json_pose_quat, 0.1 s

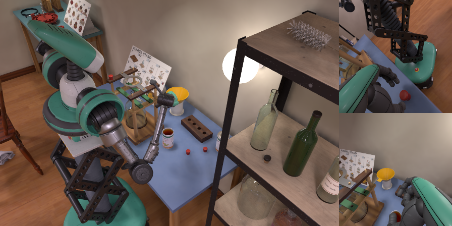R 373 -152 1100, -10 58 -81, 98 17 1, 24, tips 16 20 107, 17 74 108, 6 44 74, -10 40 66, -21 40 60. L 211 457 782, -1 0 -100, 26 97 -1, 42, tips 15 -18 124, 23 -75 125, 6 -75 126, -10 -40 66, -21 -39 59. Base. Camera -300 -1093 2045, 46 60 -66, 80 -60 1
{"right": {"position": [0.373, -0.152, 1.100], "rotation": [0.233, -0.611, -0.730, -0.200], "gripper": 0.024, "thumb": [0.016, 0.020, 0.107], "index": [0.017, 0.074, 0.108], "middle": [0.006, 0.044, 0.074], "ring": [-0.010, 0.040, 0.066], "little": [-0.021, 0.040, 0.060]}, "left": {"position": [0.211, 0.457, 0.782], "rotation": [0.006, -0.131, -0.991, 0.002], "gripper": 0.042, "thumb": [0.015, -0.018, 0.124], "index": [0.023, -0.075, 0.125], "middle": [0.006, -0.075, 0.126], "ring": [-0.010, -0.040, 0.066], "little": [-0.021, -0.039, 0.059]}, "base": [0.000, 0.000, 0.000]}

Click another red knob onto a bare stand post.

{"right": {"position": [0.373, -0.151, 1.099], "index": [0.016, 0.073, 0.107], "ring": [-0.010, 0.040, 0.067]}, "left": {"position": [0.212, 0.457, 0.761], "rotation": [0.005, -0.131, -0.991, 0.002], "gripper": 0.039, "thumb": [0.015, -0.020, 0.124], "index": [0.023, -0.073, 0.125], "middle": [0.006, -0.072, 0.126], "ring": [-0.010, -0.040, 0.065]}}
